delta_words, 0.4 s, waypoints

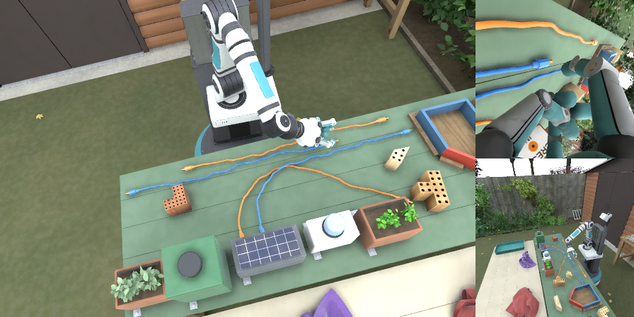R 231 962 595, 74 64 20, 65 -62 -44, 41, tips 0 30 96, 27 -9 147, 16 22 108, -17 23 147, 16 4 113. Base. Camera 1028, -9 88 47, 100 10 0

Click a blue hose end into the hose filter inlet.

R right 1 down 9 away 2 ccw 1 close 2t500498505i501500501m500501500r500500500l503502494
